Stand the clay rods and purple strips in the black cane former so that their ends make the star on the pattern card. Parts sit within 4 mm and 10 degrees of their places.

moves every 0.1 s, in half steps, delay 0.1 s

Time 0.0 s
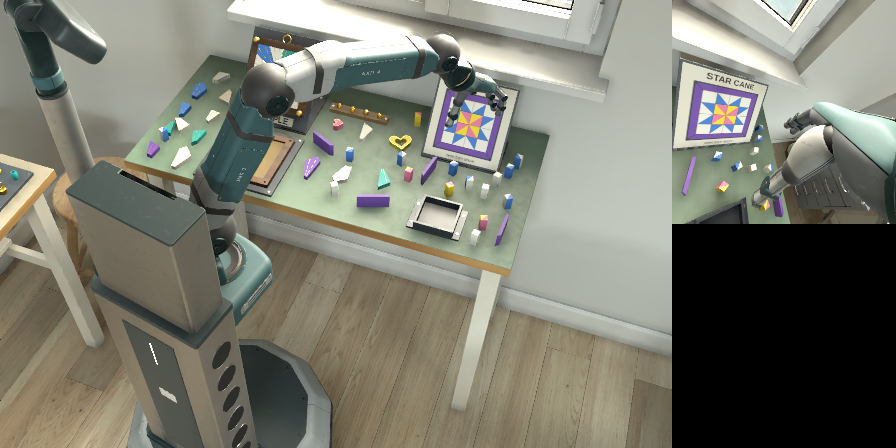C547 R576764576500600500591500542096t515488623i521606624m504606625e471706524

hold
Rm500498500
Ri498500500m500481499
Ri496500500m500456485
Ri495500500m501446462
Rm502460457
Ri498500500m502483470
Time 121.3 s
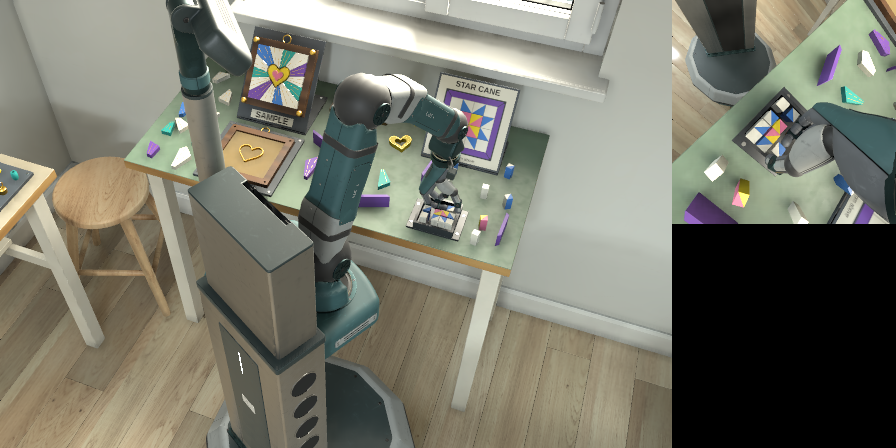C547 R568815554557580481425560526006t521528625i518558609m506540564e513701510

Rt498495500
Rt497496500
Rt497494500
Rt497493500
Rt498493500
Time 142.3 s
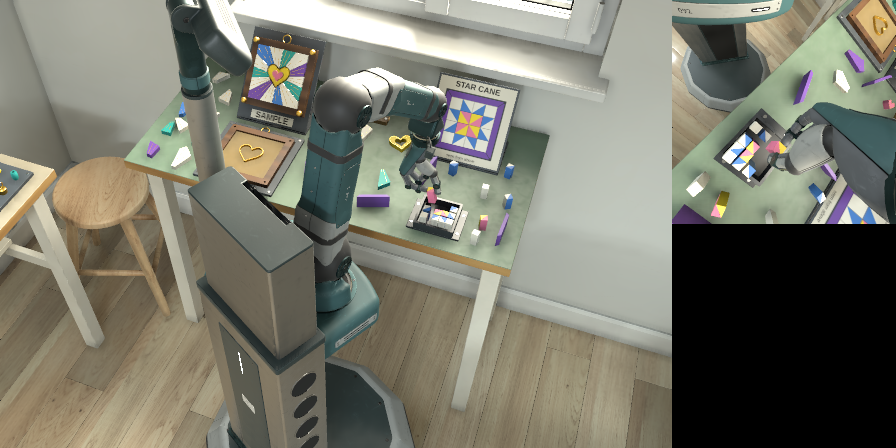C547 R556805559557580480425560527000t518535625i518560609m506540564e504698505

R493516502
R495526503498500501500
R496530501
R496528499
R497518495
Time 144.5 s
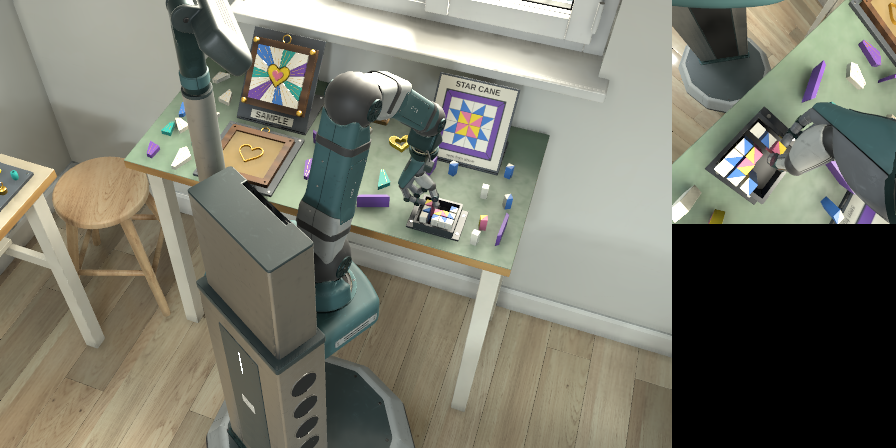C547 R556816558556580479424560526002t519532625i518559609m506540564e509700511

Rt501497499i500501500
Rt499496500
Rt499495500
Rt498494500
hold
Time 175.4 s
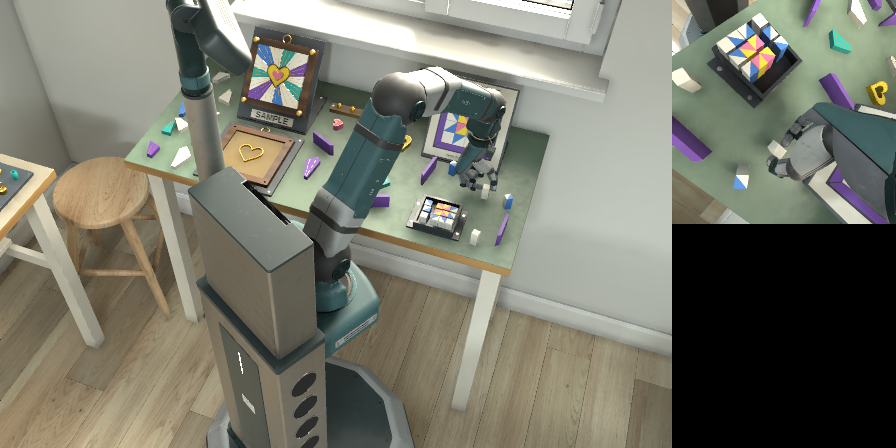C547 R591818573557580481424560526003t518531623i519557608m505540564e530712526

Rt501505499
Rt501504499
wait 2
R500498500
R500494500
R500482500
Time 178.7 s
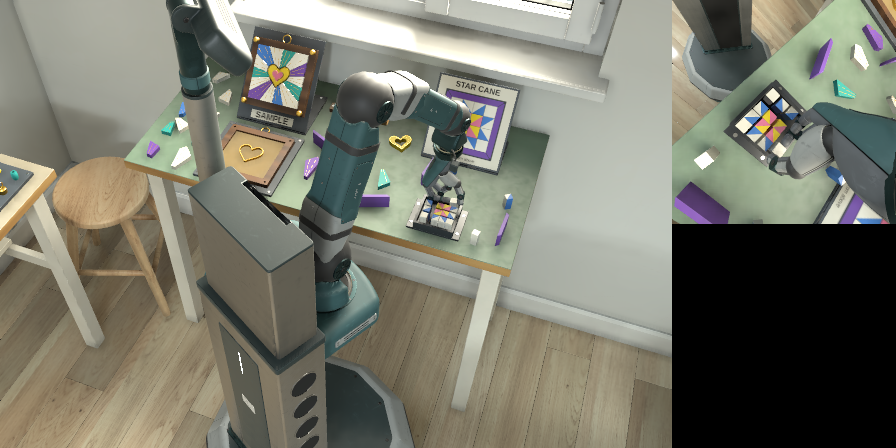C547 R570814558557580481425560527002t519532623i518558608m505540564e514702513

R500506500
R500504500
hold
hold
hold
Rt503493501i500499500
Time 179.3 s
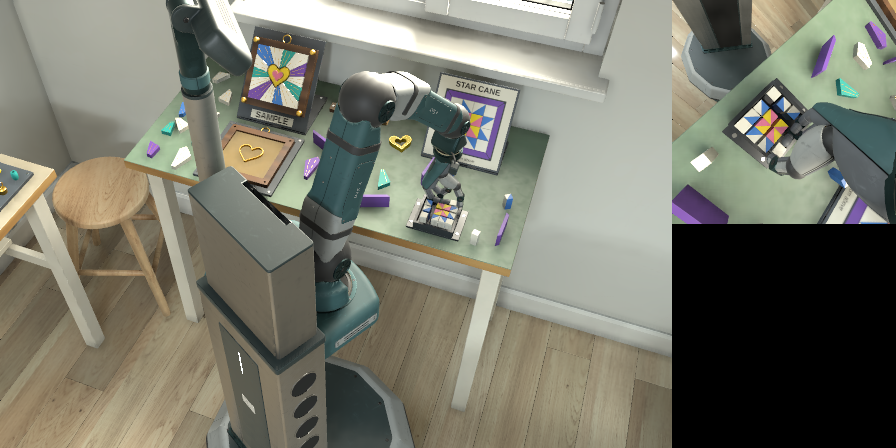C547 R570816558557580481425561527002t519532623i518558608m505540564e515702513

Rt502492501i500499500
Rt502492501i500501500
Rt500492501i500501500
Rt499493501
Rt498494501
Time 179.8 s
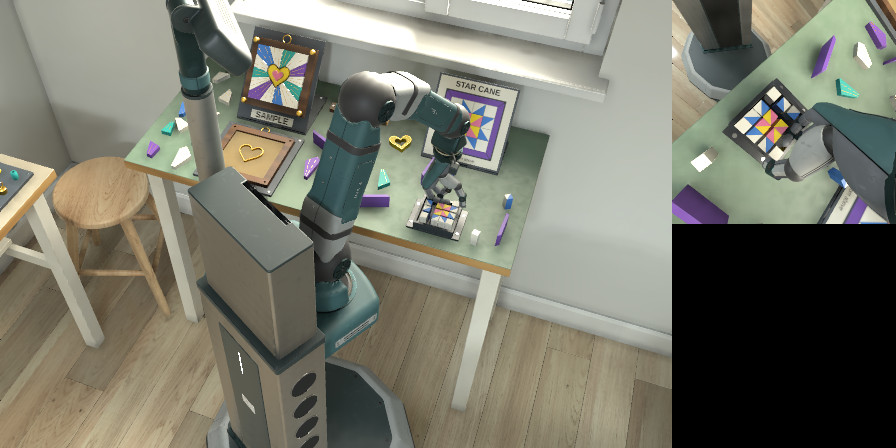C547 R570816558557580481425561527012t521522624i518558608m505540564e515702513

Rt498495500
Rt498496500
Rt498496500
Rt498496500
Rt498497500
Rt498497500
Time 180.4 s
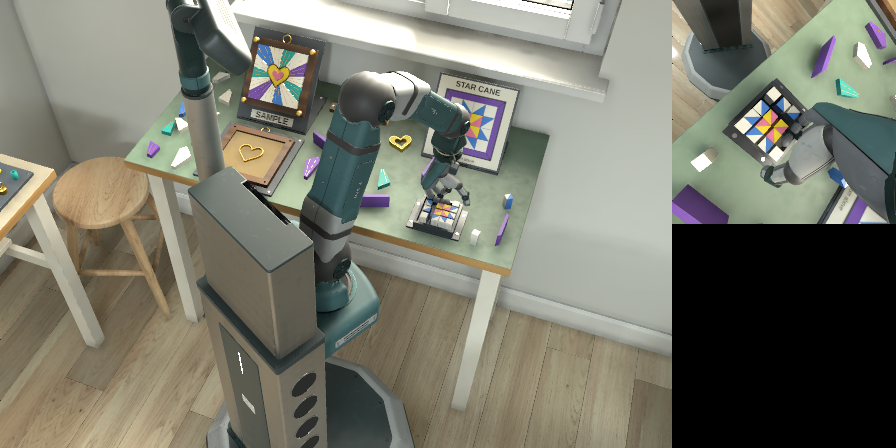C547 R570816558557580481425561527022t517513625i518558608m505540564e515702513

Rt498497500
Rt498506500
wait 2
Rt500504500
hold
Rt500502500
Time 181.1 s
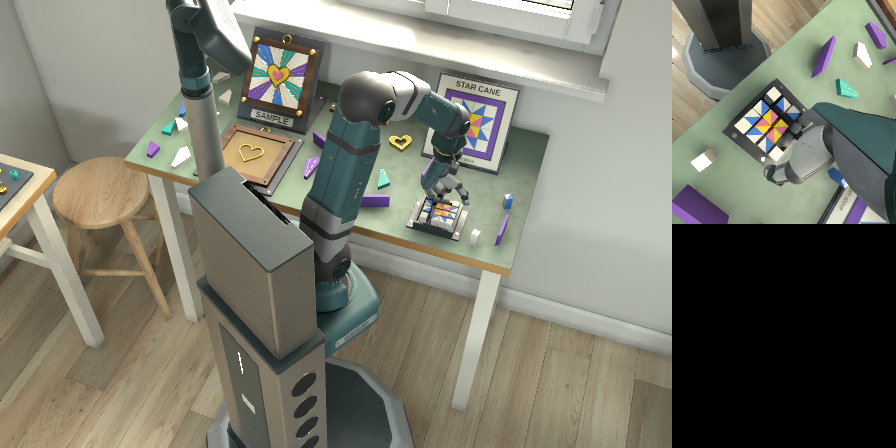C547 R570816558557580481425561527015t515519625i518558608m505540564e515702513

Rt500502500
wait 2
R500498500
R498494500
R498484500
R500474500
R512466503500494500500
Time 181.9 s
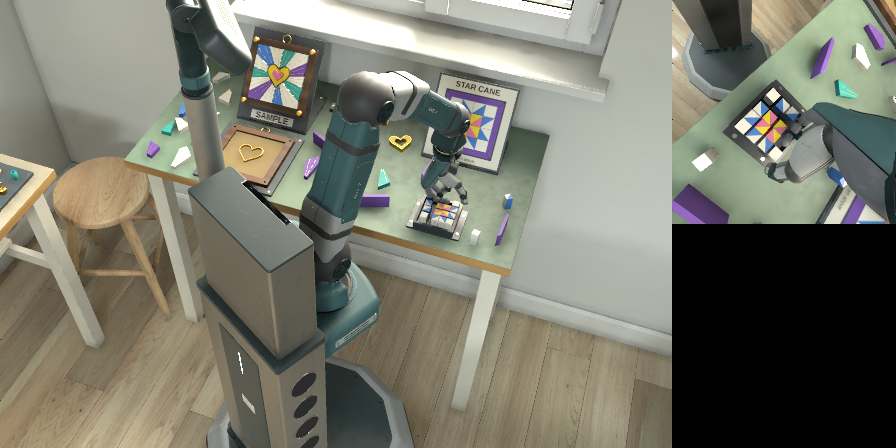C547 R569814558557580481425561527013t515521625i518558608m505540564e514701512

R529464507500484502500
R555474511498472501500
R577486513500460500500
R595498515500452500500
R603504517500448500500
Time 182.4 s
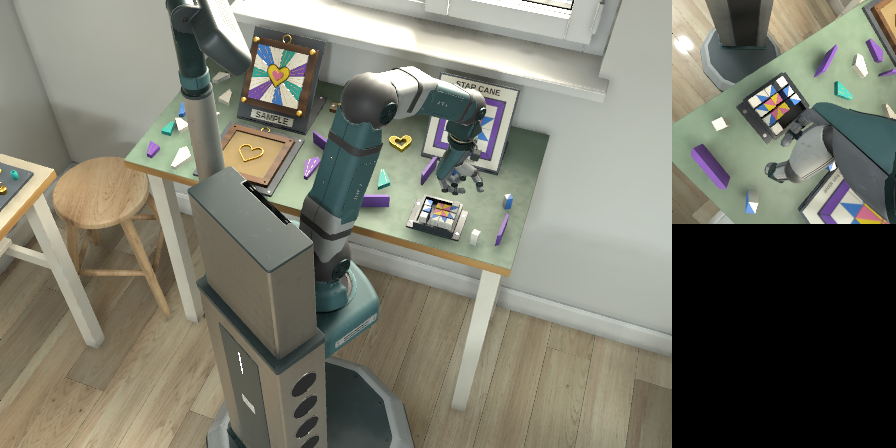C547 R582807561560580494421560508013t515521625i518558608m505540564e520704514

R593512515500452500500
R571514511500462498500
R544512507500478498500
R522510503500490498500
R508506502
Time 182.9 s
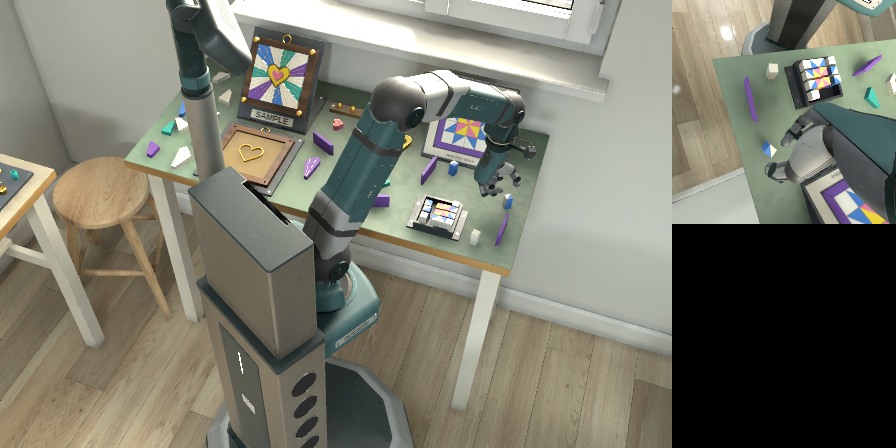C547 R601810565558580513422560482013t515521625i518558608m505540564e530709519

hold
hold
R498500500500500500500
hold
R500500500
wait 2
R500508500
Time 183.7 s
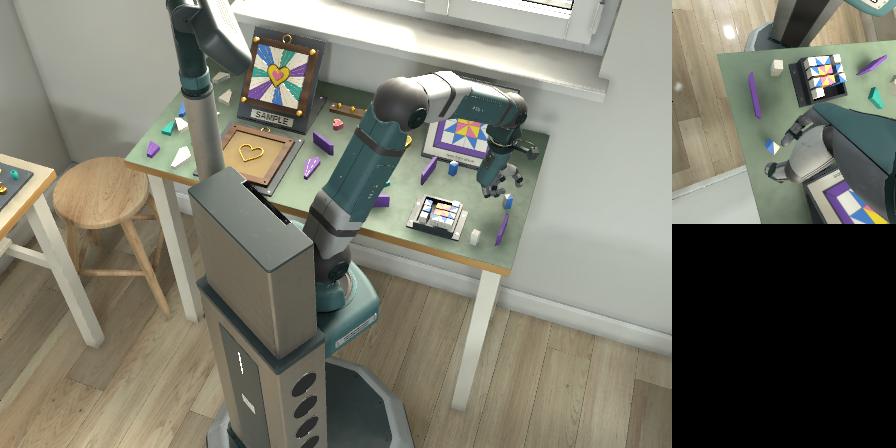C547 R602810565559580514422560482013t515521625i518558608m505540564e530709519

R502516499500498500500
R502526499
R502532500
R502528500
R504520501
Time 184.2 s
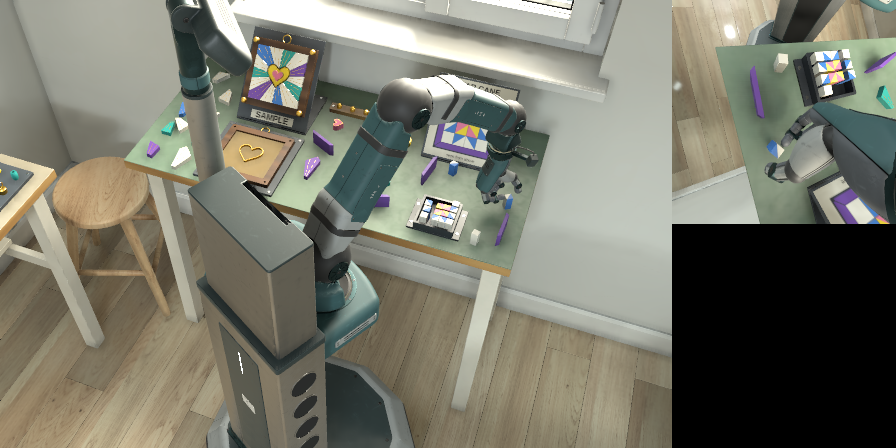C547 R602817565559580514422560481013t515521625i518558608m505540564e533711521

R504510501
R504504501
hold
hold
R500498500
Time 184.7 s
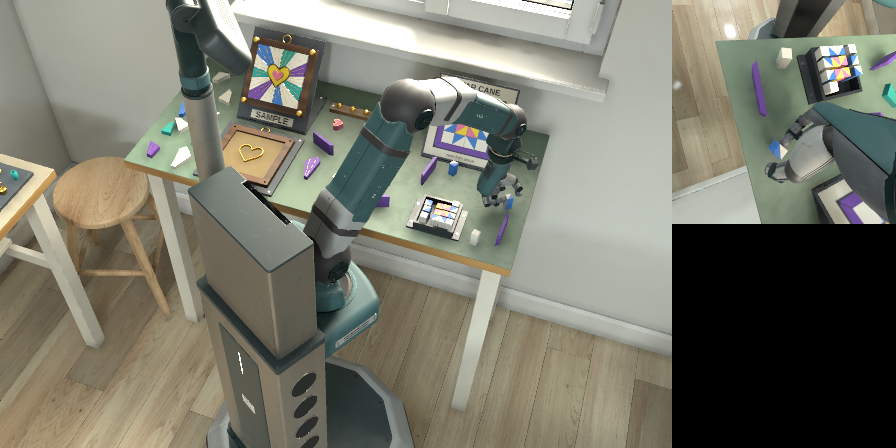C547 R603818565559580514422560481013t515521625i518558608m505540564e534712521

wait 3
Rt500505500
Rt498508499
Rt499508499
Rt500507499
Rt501507499
Rt501507499
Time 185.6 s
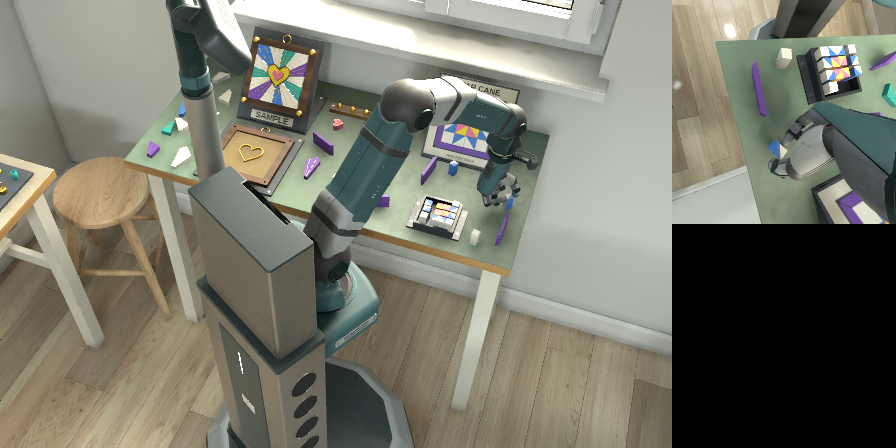C547 R603818565559580514422560481004t514531624i518558608m505540564e533712521

Rt501507499
Rt502506499
Rt501505499i500499500
hold
hold
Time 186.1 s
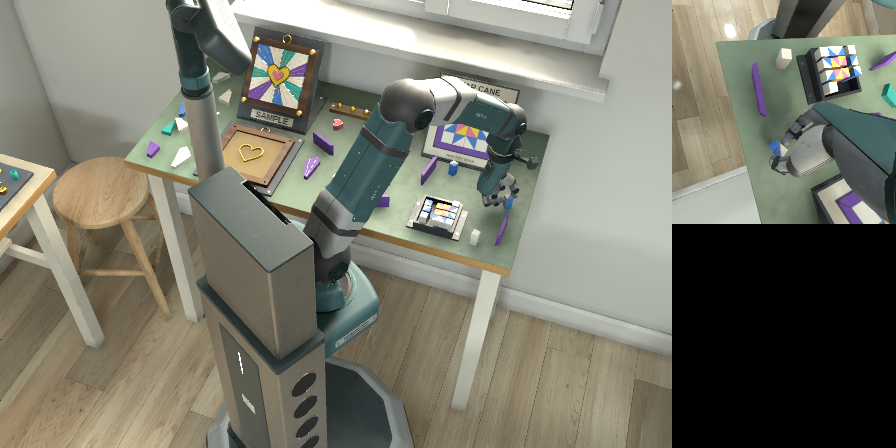C547 R603818565559580514422560481001t515533624i518559608m505540564e533712521

R500498500
R500492500
R500478500
R500464500
R492452500500502500500
R480446499500508500500
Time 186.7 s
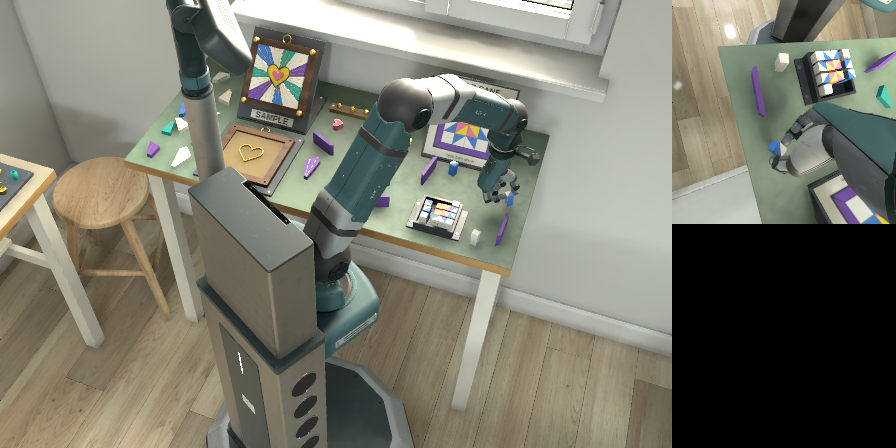C547 R603812565559580514422560481001t515534624i518560609m505540564e531710519

R455454499500516500500
R431468497500526500500
R406484497500534500500
R389494498500542500500
R384500496500544502500
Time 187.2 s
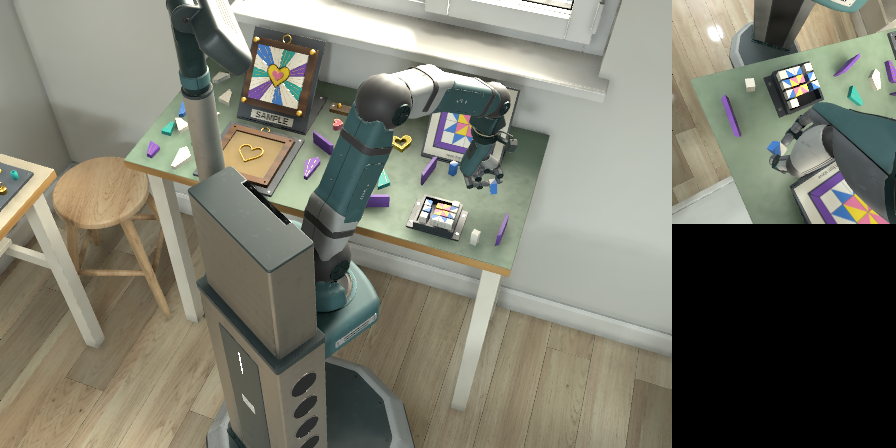C547 R586803564561579502421561498001t515534624i518560609m505540564e517702513

R386502497500544502500
R400504496500538502500
R420506497500530502500
R447506497500520502500
R469504499500512502500
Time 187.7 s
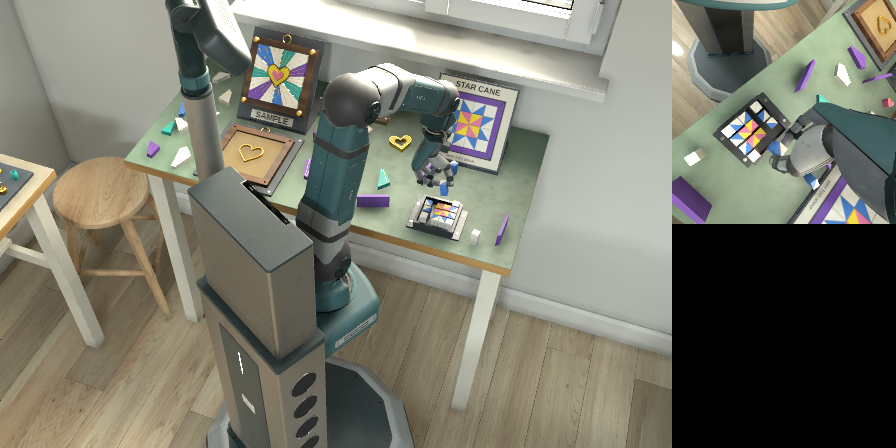C547 R560804563558580482424560524001t515534624i518560609m505540564e507699508

R488502499500506500500
hold
R500500500
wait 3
R500502500
R500508500498500501500
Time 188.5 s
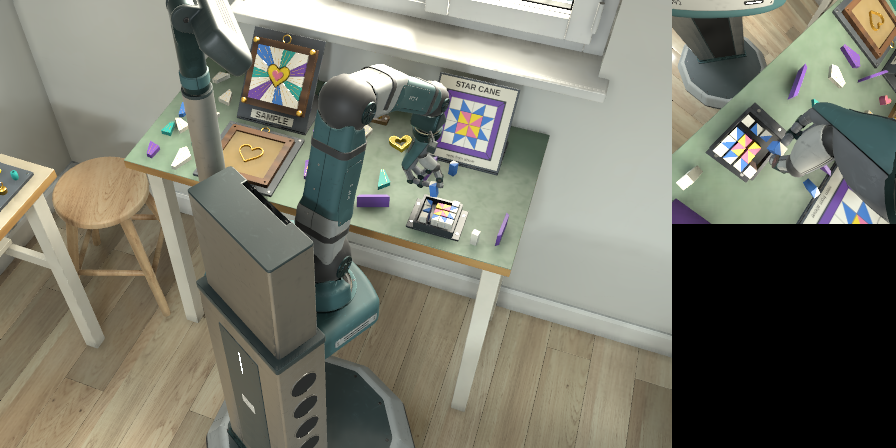C547 R558805563557580480425560527001t515534624i518560609m505540564e506699508

R500516500
R500522502
R500528500500502500500
R500530500
R500530500
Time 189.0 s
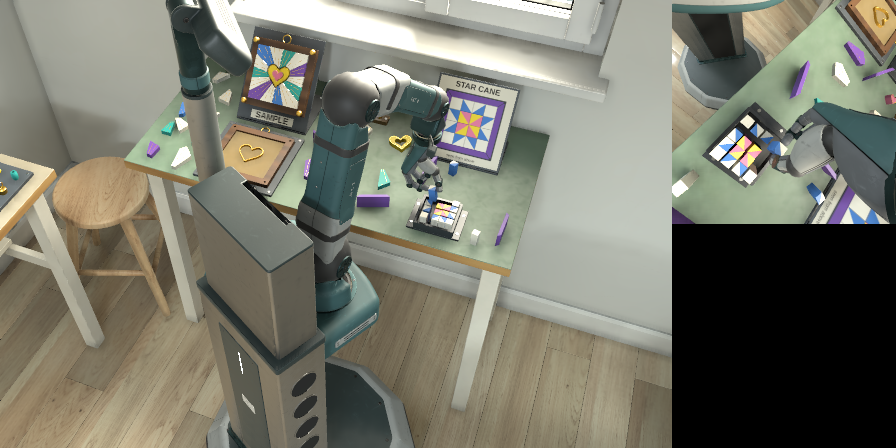C547 R557809563556580479425560527001t515534624i518560609m505540564e508700510

R500526500
R500520500
R500512500
R500508500
hold
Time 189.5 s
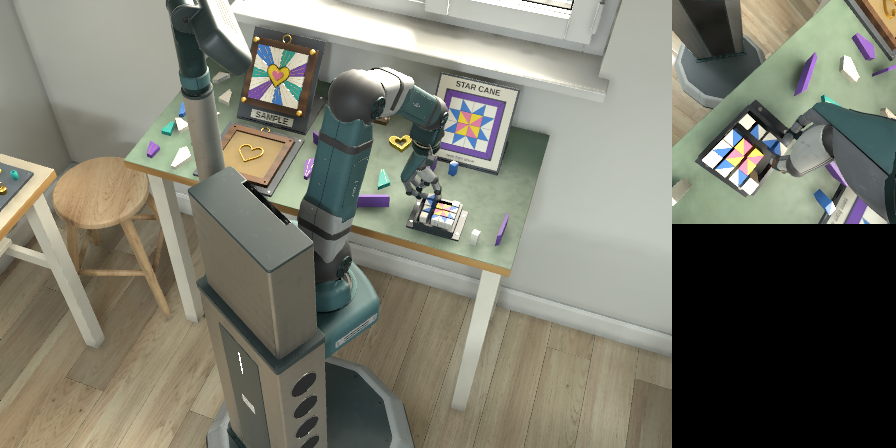C547 R557815563556580479425560527001t515534624i518560609m505540564e510701514

hold
hold
hold
Rt503495500i500499500
Rt504495500i500499500
Rt504495500i500501500
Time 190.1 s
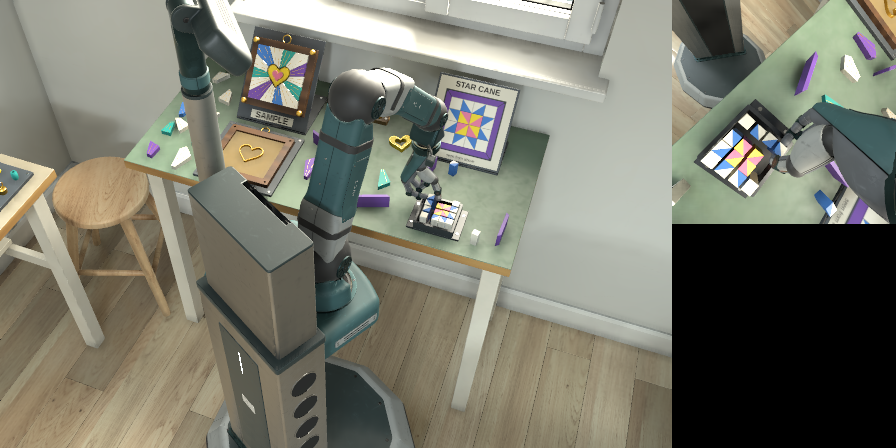C547 R557815563556580479425560527003t517532624i518559609m505540564e510701514

Rt501495500i500501500
Rt499495500
Rt498495500
hold
hold
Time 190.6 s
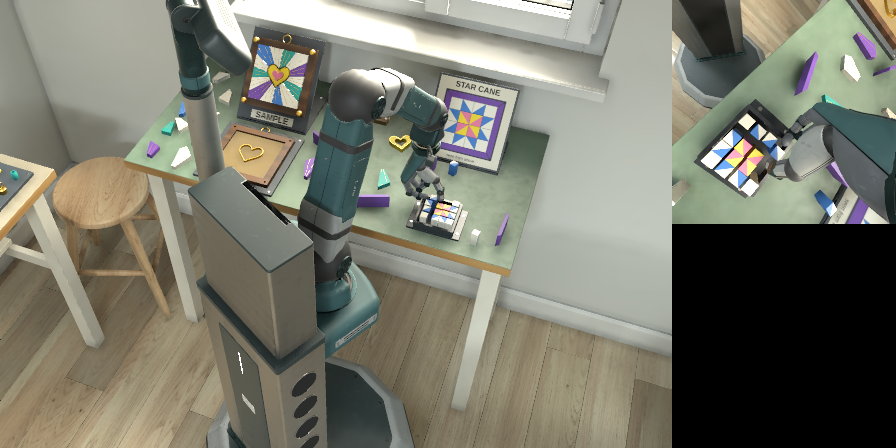C547 R558815563556580479425560527010t518525624i518560609m505540564e510701514

hold
R500498500
R500492500
R498476500t500501500
R498464501t499500500
R498462500
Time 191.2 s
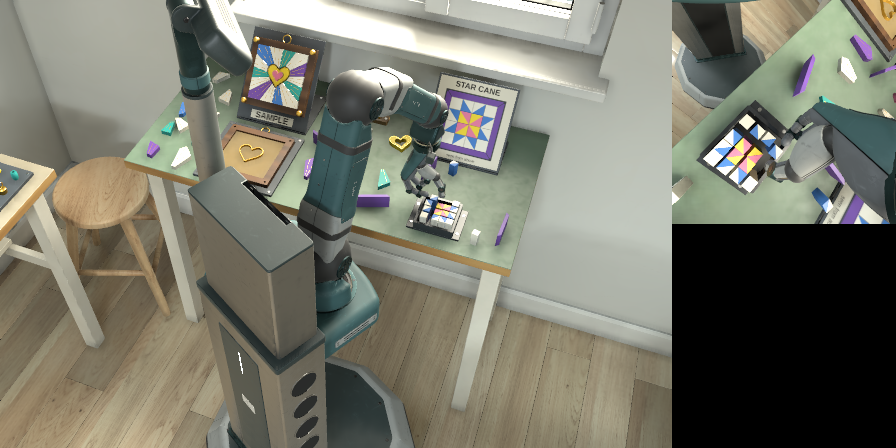C547 R557811563556580479425560527011t517524624i518560609m505540564e509700511

R500470500
R500482500502500499500t499500500
hold
R500500500500500500500
hold
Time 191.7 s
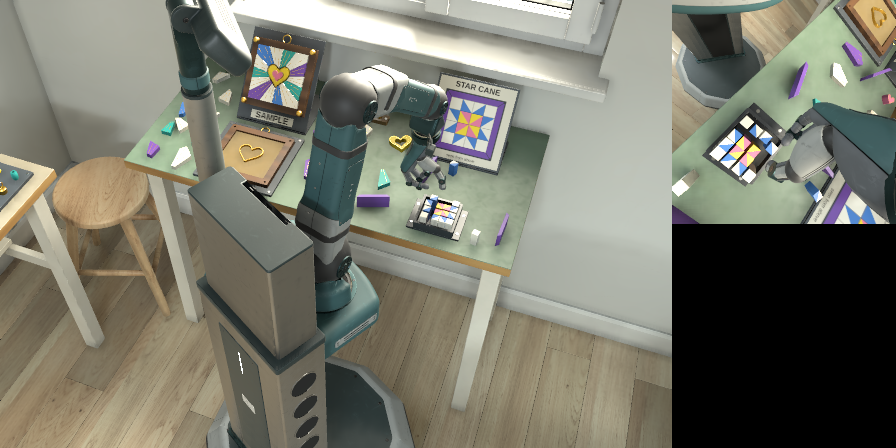C547 R557807563557580480425560528011t516524624i518560609m505540564e507699509

hold
hold
R501500504500494500500t500493496i500497499m501503511
R504500509500488500500t500493488
R510500519500478500500t500493484
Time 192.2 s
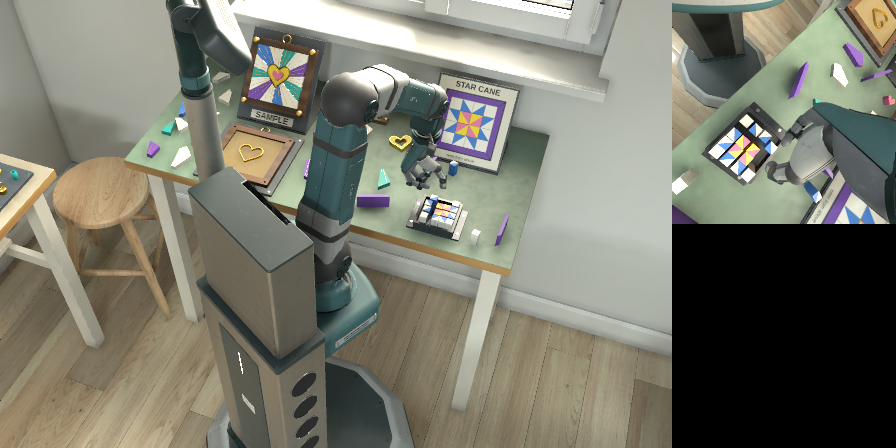C547 R557807564557580481424560526014t516521621i518559608m506541570e507699509

R514502528500470500500t500498487
R518502535500460500500t500504494
R519502540500456500500t501509498
R522500543500454500500t501511499
R522500543500452500500t501512500
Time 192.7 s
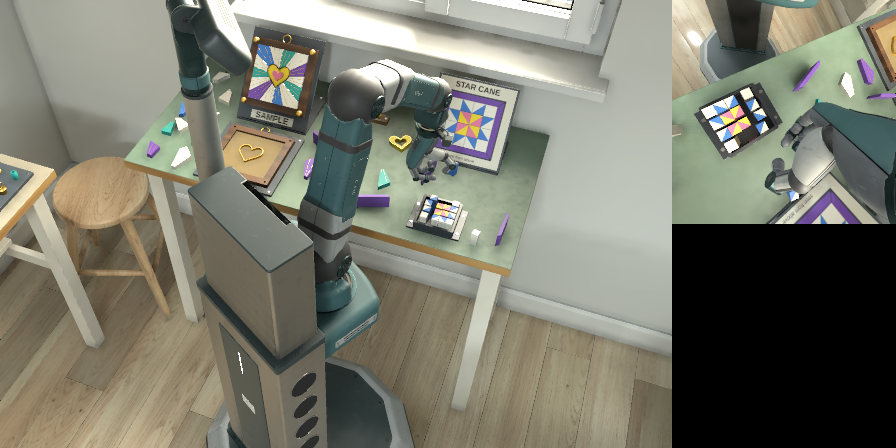C547 R562807574560580502420560497009t517526607i518557608m506543574e511702515

R523500541500452500500t501510500
R523502541502452500500t501502499i501495498m500500499
R523502541502452500500t500499500i500499500m500501500
R523502539502454500500t500502500
R522502536500456500500
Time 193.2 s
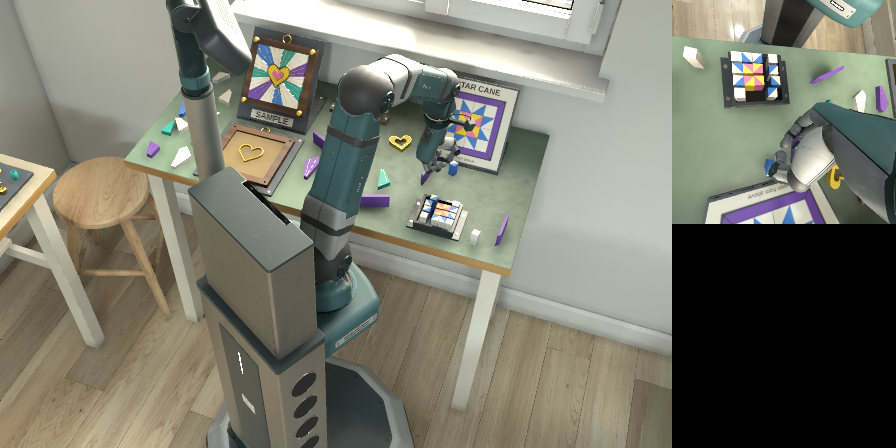C547 R568808585555580525427560466002t518533607i519555607m506544574e514704521

R521506534500462500500t500502499i500500499
R514508526502470499500t500505497i501495497m500500498
R508510516502480499500t500502500i500501500m500499500
R504508507t500502499i500499499m500499500
R503508503500498500500t500499501i500503501
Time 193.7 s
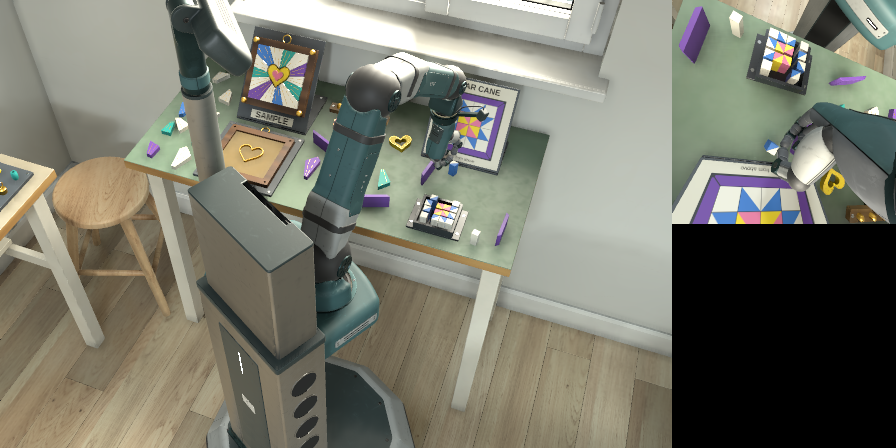C547 R571810592546580539439560448000t518538605i519555607m507543574e518707525

Ri500502501
hold
hold
Rt501501508m499499492
hold
Rt500498508m499498493
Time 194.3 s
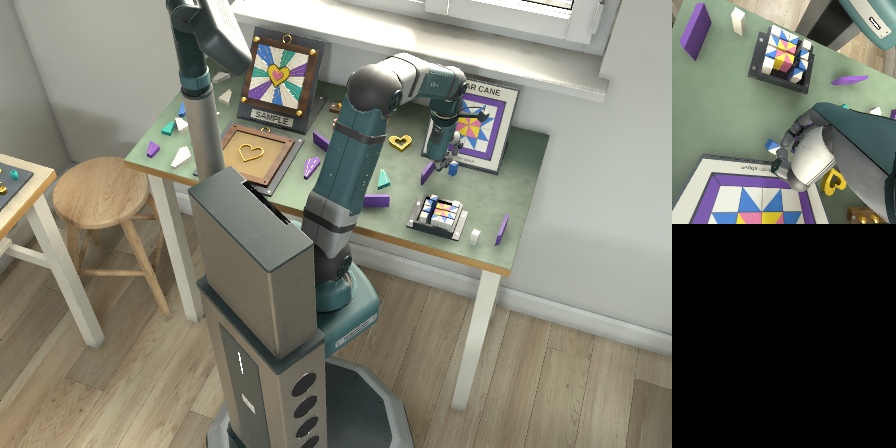C547 R572810592546580539439560448000t518537611i519557608m506543569e518707526

Rt498492507m500498496
Rt498491506
Rt498493505m500499499
Rt499496503
Rt499497502
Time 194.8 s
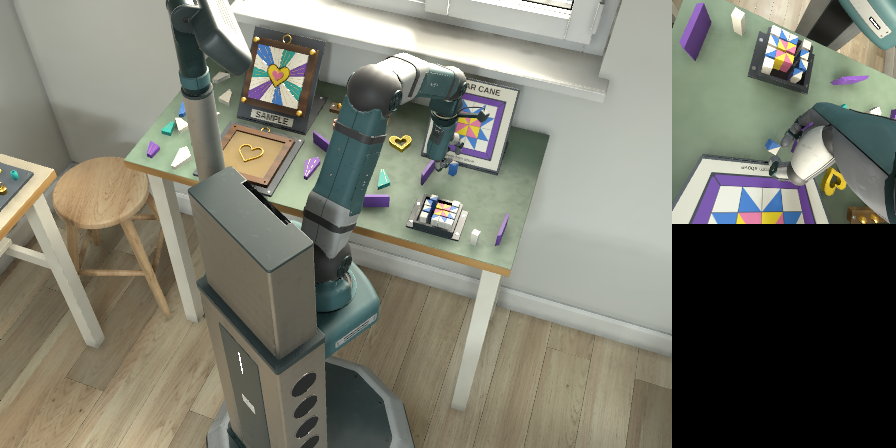C547 R572810592546580539439560448006t516528621i519557608m506540564e518707526

Rt500498502
Rt500498502
hold
Rt500498501
hold
R500508500t500497500
R500516500t500497500
R500526502t500497500
R501532502t501499500
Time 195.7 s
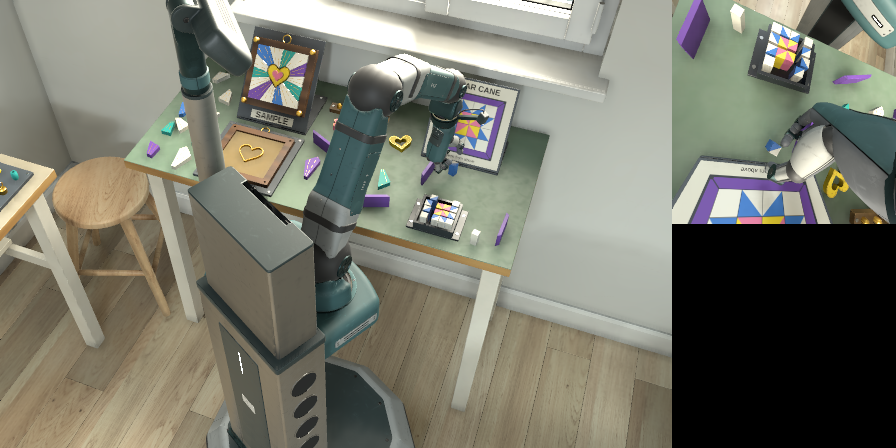C547 R572813592546580539439560448013t516521624i519557608m506540564e519708527

R501528502
R504518501
R504508501
Rt501501500
hold
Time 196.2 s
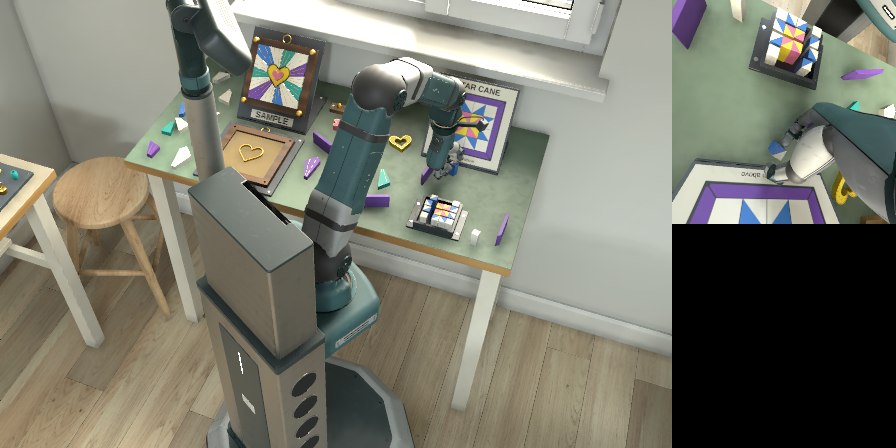C547 R572818592546580539439560448013t517521624i519557608m506540564e521710529

R500500502
hold
hold
hold
Rt500495500
Rt501502500
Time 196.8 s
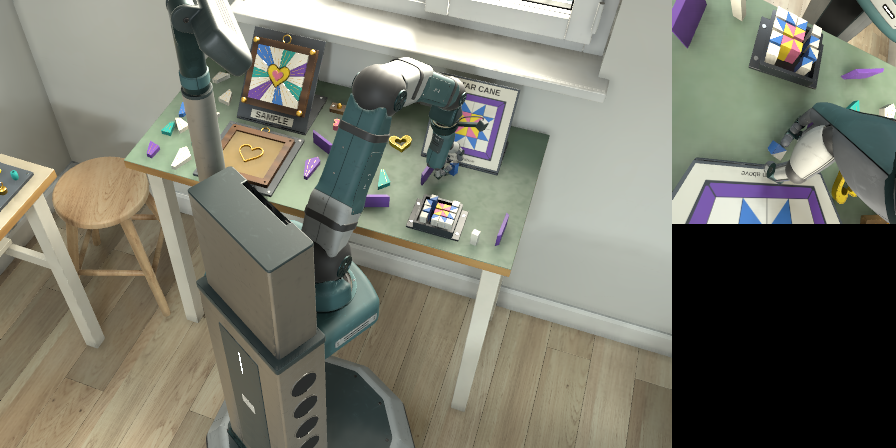C547 R572818593546580539439560448014t517520624i519557608m506540564e521710529

Rt500507499
Rt500507500
Rt500507499
Rt501507499
Rt501507499
Rt502507499
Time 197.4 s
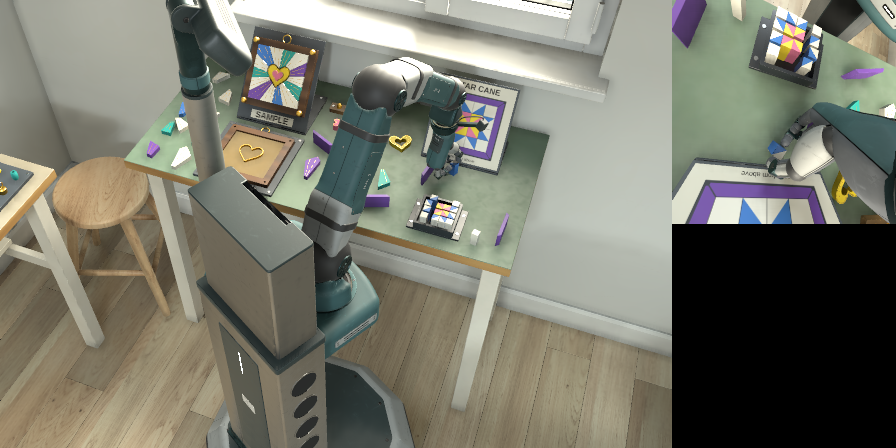C547 R572818593546580539439560448004t518530623i519557608m506540564e521710529

Rt502507499
Rt502507499
hold
hold
R500498500
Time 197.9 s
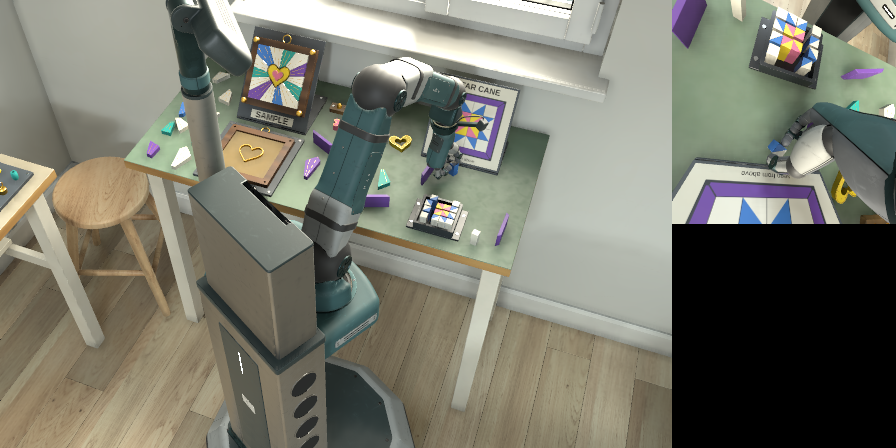C547 R572818593546580539439560448002t520532623i519558608m506540564e521710529

R500492500
R500480500
R500466498
R497452495500504500500
R492446490500512500500
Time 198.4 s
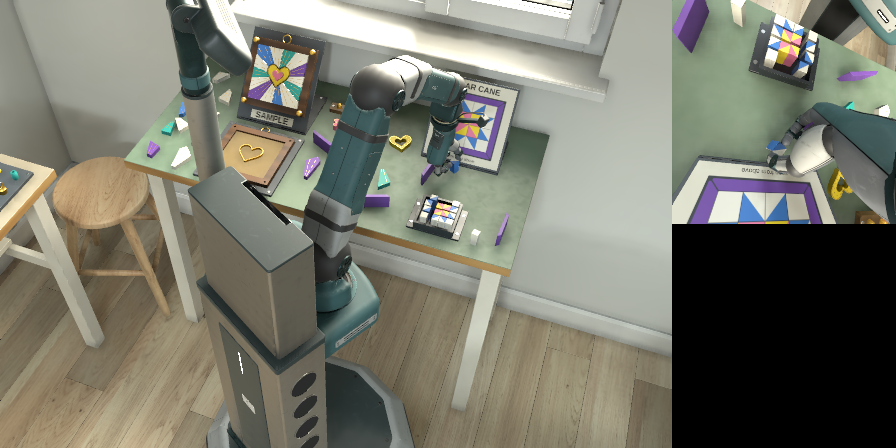C547 R572812592546580539439560448001t520534623i519559608m506540564e519708526

R481454477500530500500
R470466462500550500500
R460482447500568500500
R452494437500582500500
R449500432500588502500
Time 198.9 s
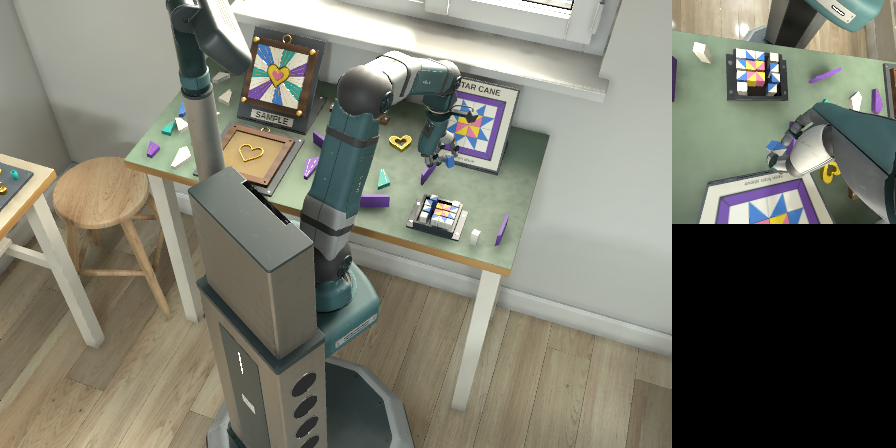C547 R565804582558579518424561477001t520534623i519559608m506540564e511702517

R453502433500586502500
R461504441500576502500
R469504451500562502500
R479504468498540501500
R490504483498522501500
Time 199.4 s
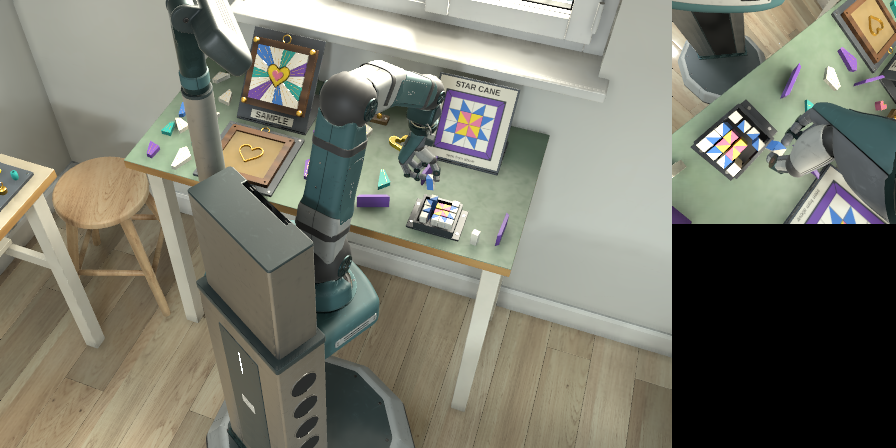C547 R554804566556580479426560530001t520534623i519559608m506540564e506699509

R498502493
R499500498500502500500
hold
hold
hold
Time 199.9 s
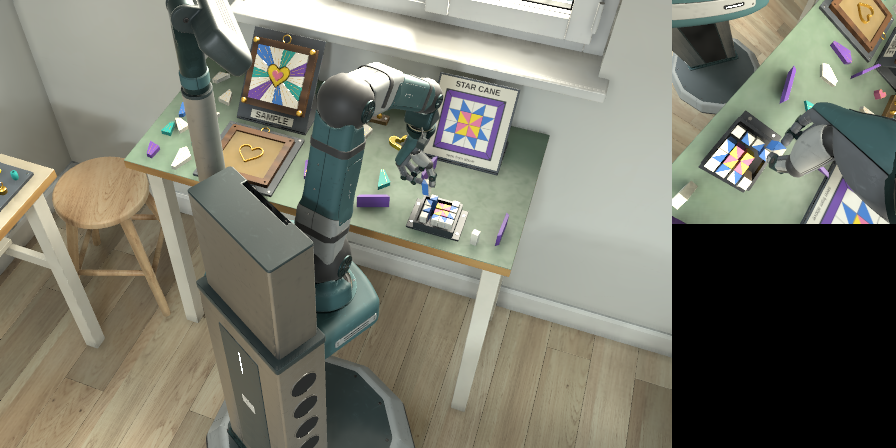C547 R554805564555580475428560534001t520534623i519559608m506540564e506699508

R500504500500494500500
R498510500502490499500
R499518498502490499500
R499522498502490499500
R505520497
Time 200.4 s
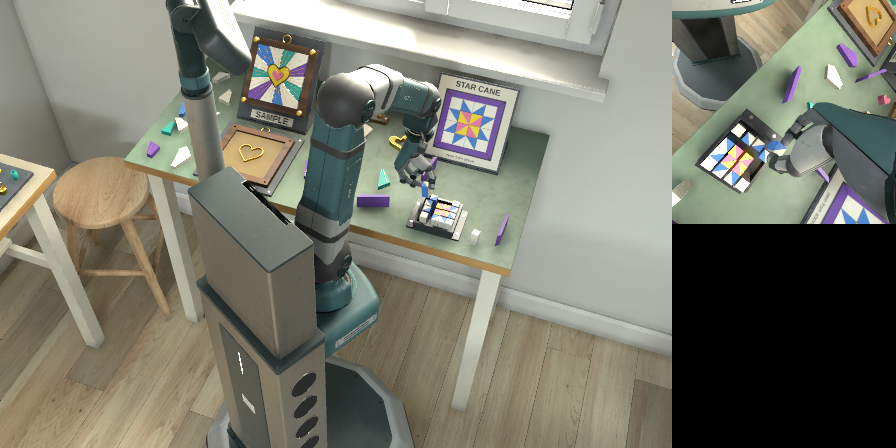C547 R553808564557580480426560529001t520534623i519559608m506540564e506699509

R509514496
R512510495
R514510495
R518510494
R522508493
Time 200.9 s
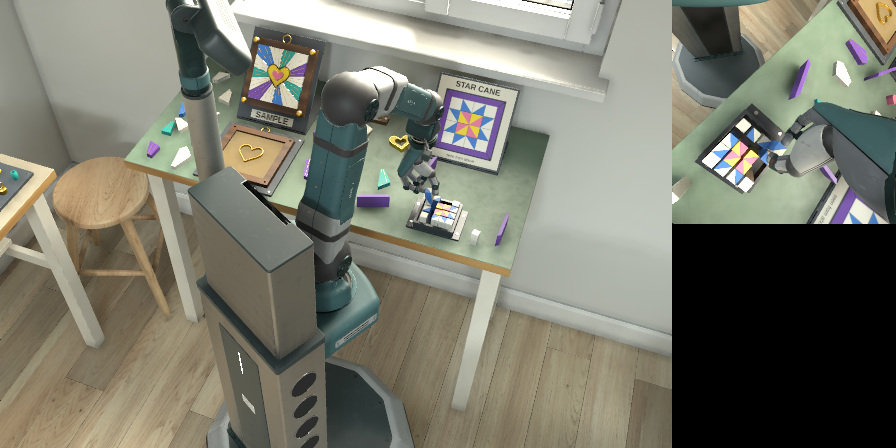C547 R557811563557580480426561529001t520534623i519559608m506540564e508700510

R525506492
R525504490
R520502493
R516500494
hold
